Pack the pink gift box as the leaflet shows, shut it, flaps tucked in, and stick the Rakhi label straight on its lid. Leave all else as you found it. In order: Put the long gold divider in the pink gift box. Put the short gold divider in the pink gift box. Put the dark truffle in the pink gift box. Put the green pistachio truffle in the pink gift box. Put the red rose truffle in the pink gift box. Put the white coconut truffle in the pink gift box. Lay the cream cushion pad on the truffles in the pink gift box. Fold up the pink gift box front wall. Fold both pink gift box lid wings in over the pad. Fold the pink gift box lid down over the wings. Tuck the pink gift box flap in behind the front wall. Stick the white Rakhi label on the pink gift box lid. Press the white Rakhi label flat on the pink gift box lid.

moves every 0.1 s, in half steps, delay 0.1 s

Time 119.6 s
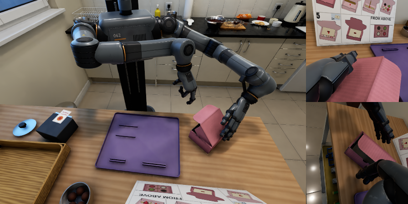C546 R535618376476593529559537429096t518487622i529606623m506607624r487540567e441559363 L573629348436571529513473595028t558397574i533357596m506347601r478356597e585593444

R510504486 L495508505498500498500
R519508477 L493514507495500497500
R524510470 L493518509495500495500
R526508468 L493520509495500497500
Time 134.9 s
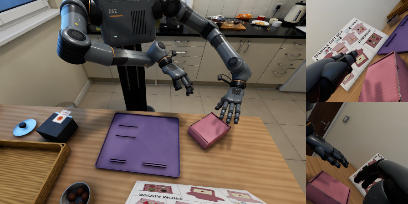C546 R533611372529591470547459422078t517499624i528594625m506595625r487540567e429552360 L585631351491591460547539579028t558397574i533358596m506347601r478356597e582579472

R402520431539508472500t500501499i500497499r500500501e340508508 L564508509506534485500
R393520442528512472500t500497499i500499499m500497500e348512527 L566508511506534487500
R387522455515516478500t500501499i500497500m500498500r500500501e368514540 L566508511506534487500
R384526466506520485500t500507500i500496500m500495499r500500499e383508546 L564510509506532485500
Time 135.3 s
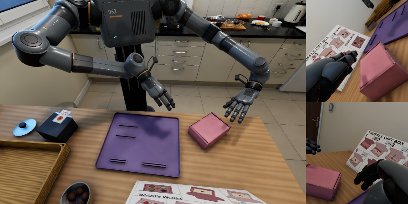C546 R510616356548588497535478409068t517505624i527590625m506589625r487540567e394554361 L600633354491594466572529563028t558397574i533358596m506347601r478356597e582578458

R386528477501522490500t501518499i499490500m500490499r500500497e404506550 L560508508506530485500
R385532486495524497500t500503500i500496500m500496500r500501500e416506552 L551508507506526487500
R385532490492526501500t500503500i500497500m500498500e428500550 L531504506505514491500
R386530496488526504500t499497500m500501501r500500502e438496549
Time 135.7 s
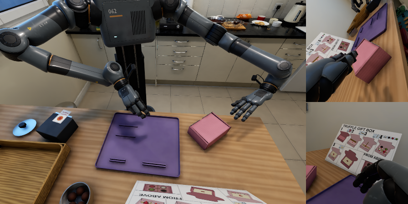C546 R484622350553584490518477405048t517516623i527582625m506581624r487540565e371555372 L613635356492595471587520544028t558397574i533358596m506347601r478356597e581572438

R385528504487526508500t500499500i500498500m500499500e446494548
R384526506486528512500t500501500i500497500m500498500e454492545
R384522510486530512500t500503500i500499500m500499500e460492544 L500500500500500500500
R385518512484530514500t500510499i500496500m500496500r500500498e463490541 L500500498
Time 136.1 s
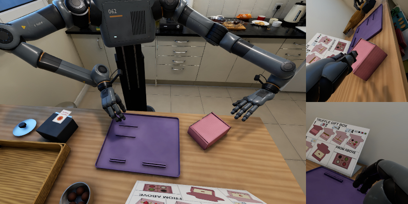C546 R458628350545585472501468405051t517513624i527581625m506581624r487540567e359553383 L614635357493596473588518543028t558397574i533358596m506347601r478356597e580571436

R385514516484528516500t500502500m500496500r500500499e471488538
R384508520482528519500t500506499i500495499m500496499r500500499
R386500526481528521500t500499500i500498500m500499500r500500501
R387496530481528523500t500502500i500498500m500499500
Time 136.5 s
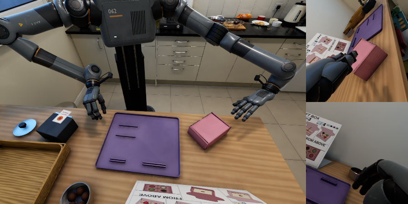C546 R431631353527584454486456411041t517519623i526577625m506577624r487540566e351550393 L614635356493596473588519543028t558397574i533358596m506347601r478356597e580571436

R390492533483528525500t501512498i500494499m500494499r500500499
R394488537483528527500t500503500i500496500m500496500r500500501e487490524
R400482538483526527500i500496501m500496501
R412480536483522527500t500498501i500501501m500500501r500500501
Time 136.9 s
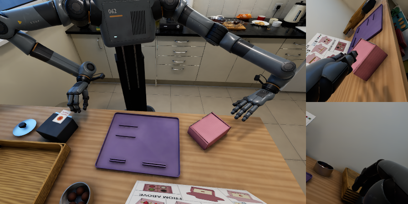C546 R406629361501580440478441422029t517527622i526572624m506573623r487540566e346547400 L614635356493596472588519543028t558397574i533358596m506347601r478356597e580571436

R434484531487518522500t501509498i500496499m500496499r500500498
R455488522492512515500t500499501i500498500m500499500r500500499
R477494509t500506499i499494499m500495499r500500498 L500500500
R494498501t499495502i500500501m500499501r500500501
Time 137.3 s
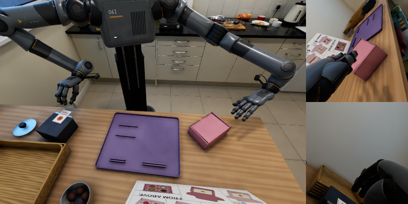C546 R390625367481572434479431431024t518529622i526569624m506570624r487540566e344545405 L614635356493596472588519543028t558397574i533358596m506347601r478356597e580572436

Ri500501500
Rt500496501
R500502500t500498500
R495516497
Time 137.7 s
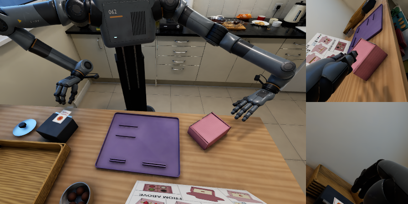C546 R389624368480572434479431431028t517525624i526569625m506569625r487540567e344545405 L614635356493596472588519543028t558397574i533358596m506347601r478356597e581572436

R491530491
R490536483
R489536479
R491530479
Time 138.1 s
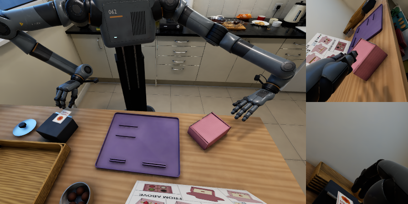C546 R387631365480572433479430431029t517524624i526570625m506569625r487540567e345548404 L614635356493596472588519543028t558397574i533358596m506347601r478356597e581572436

R493522479
R496510486
hold
hold
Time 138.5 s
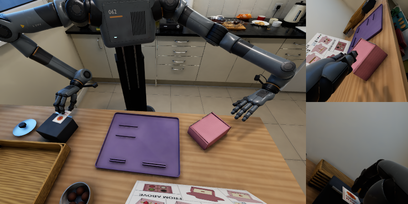C546 R386635361480572433479430431029t517524624i526570625m506569625r487540567e346551402 L614635356493596472588519543028t558397574i533358596m506347601r478356597e581572436

Rt500504500i500498500m500497500
Rt500506500i500496500m500495500
Rt500506500i500496500m500494500
Rt500505500i500495500m500494500
Rt500505500i500495500m500494500
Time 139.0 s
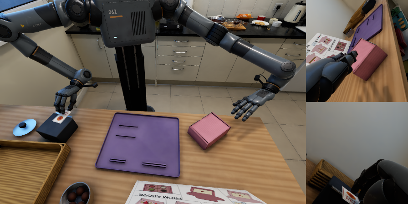C546 R386635361480572434479431431020t517529624i525566625m506565625r487540567e346550402 L614635356493596472588519543028t558397574i533358596m506347601r478356597e581572436

Rt500505500i500495500m500494500
Rt500505500i500495500m500494500
Rt500505500i500495500m500494500
Rt500505500i500495500m500494500
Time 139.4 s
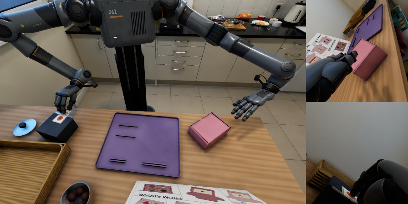C546 R386635361480572434479431431008t517534624i525561625m506558625r487540567e346550402 L614635356493596472588519543028t558397574i533358596m506347601r478356597e581572436

Rt500505500i500495500
Rt500506500i500495500m500499499
Rt500503499i500499500m500496498
Rt501506498i500498499m500494497r500500499
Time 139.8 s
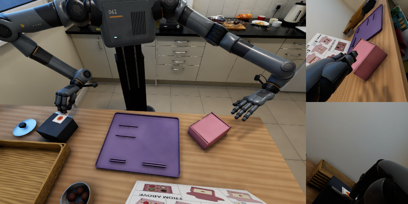C546 R386634362480572433479430431001t517538625i524555625m506555626r487540567e346550402 L614635356493596472588519543028t558397574i533358596m506347601r478356597e581572436

Rt501506497m500493497r500500497
hold
Ri500498499r500500497
Rm500495498r500500497
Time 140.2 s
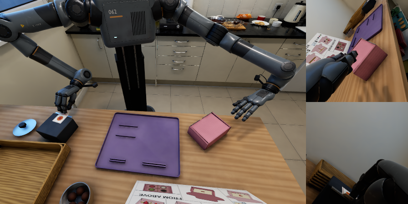C546 R386634361480572433479430431000t517539623i524555625m506554625r487540564e346550402 L614635356493596472588519543028t558397574i533358596m506347601r478356597e581572436

Rr500500497
Rr500500497
Rr500501498
R500490500
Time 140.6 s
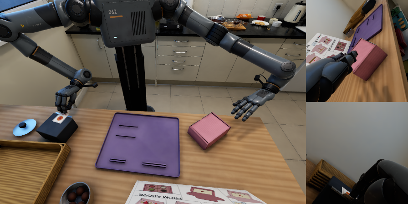C546 R386634361480572433479430431000t517540623i524555624m506554625r487540560e346550402 L614635356493596472588519543028t558397574i533358596m506347601r478356597e581572436

R500478498
R500468498
R500460498t500503499r500501499
R500452500
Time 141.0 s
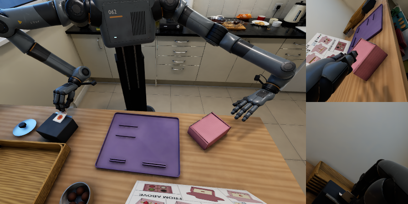C546 R386629361480572434479431431000t517540623i524555624m506552625r487541560e345546404 L614635356493596473588519543028t558397574i533358596m506347601r478356597e581572436

R500448502
R500450502r500500501
R501460504
R500478502
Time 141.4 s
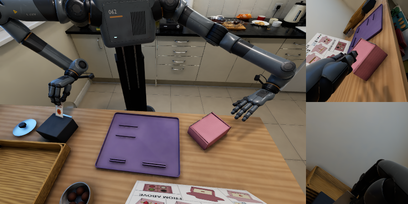C546 R386618361480572434479431431000t517540623i524555624m506552625r487542559e343536409 L614635356493596472588519543028t558397574i533358596m506347601r478356597e581572436

hold
hold
hold
hold
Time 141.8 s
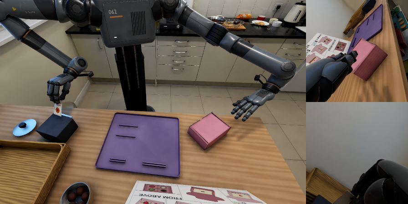C546 R386617361480572434479431431000t517540623i524555624m506552625r487542560e343534410 L614635356493596472588519543028t558397574i533358596m506347601r478356597e581572436

R511502494496492503500
R528502484491484505500
R555502474487476506500
R578502467487472506500
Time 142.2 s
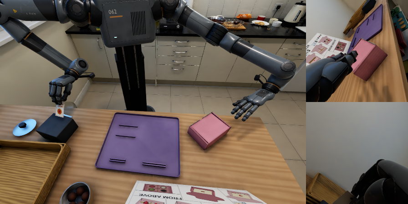C546 R391617359484568429486427433000t517540623i524555624m506552625r487542560e344536409 L614635356493596472588519543028t558397574i533358596m506347601r478356597e581572436

R594500467487470506500e518550453
R603498472488472504500
R610496477490474501500t500504499i500497499m500498499
R610494479492476501500r500500499
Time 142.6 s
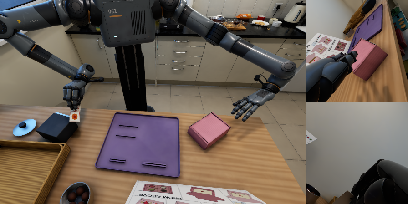C546 R413617351498561421503421439000t517540623i524555624m506552625r487542560e347547399 L614635356493596472588519543028t558397574i533358596m506347601r478356597e580571436

R611494483494478501500
R611492485496480501500e543544450
R613492486498482500500e551544448
R611492489500482500500e553542456
